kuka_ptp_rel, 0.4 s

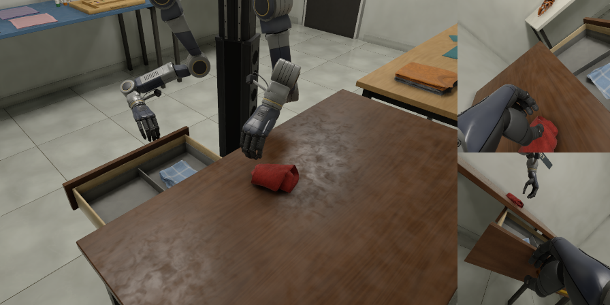R joints 65 -18 -13 87 60 -97 -115, 315 -164 78, 30 42 -86, 49 70 52, 22, tips 15 28 124, 21 65 125, 4 65 125, -12 66 122, -28 68 109. L joints 67 17 -46 110 33 -89 -28, 439 296 232, 0 0 -100, -95 30 0, 26, tips 15 -26 124, 21 -67 125, 4 -67 125, -12 -68 122, -28 -70 109. Torso joints 610. Base. Camera 1223 589 835, -73 -35 -59, -42 91 -1

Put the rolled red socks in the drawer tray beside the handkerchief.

R: PTP_REL {A1 0.60, A2 4.50, A3 -0.34, A4 -14.52, A5 4.66, A6 3.26, A7 -8.45}
R: GRIP(22.3)
L: PTP_REL {A1 3.75, A2 -0.50, A3 1.78, A4 -0.73, A5 -7.01, A6 3.09, A7 9.23}
SET_torso({t1 -1.0})
